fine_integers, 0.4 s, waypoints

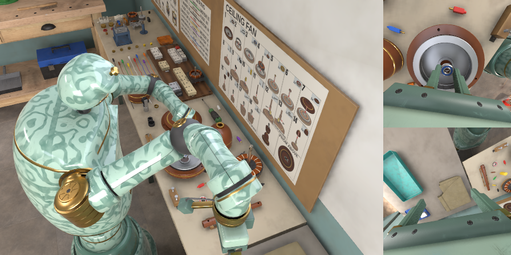R 399 -415 435, 0 0 -100, 0 100 0, 110. L 371 170 75, 0 -1 -100, -93 -38 1, 30. Base. Camera 287 -738 1103, 9 71 -70, 99 -13 -1
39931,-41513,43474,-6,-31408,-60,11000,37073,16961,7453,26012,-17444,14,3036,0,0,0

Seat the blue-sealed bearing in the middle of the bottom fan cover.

39979,-41574,43434,0,-31415,-3,11000,37125,17358,7053,26026,-17459,19,2037,32,51,9
